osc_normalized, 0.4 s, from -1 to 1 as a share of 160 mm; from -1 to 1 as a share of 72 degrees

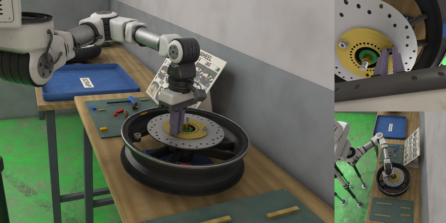R 613 -79 138, 0 0 -100, -91 -41 0, 11. Base. Camera 249 -801 541, 38 83 -40, 92 -38 8

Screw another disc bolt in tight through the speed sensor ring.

[-0.009, 0.001, -0.001, 0.000, 0.000, -0.614, 1.00, 0.000, 0.000, 0.000]
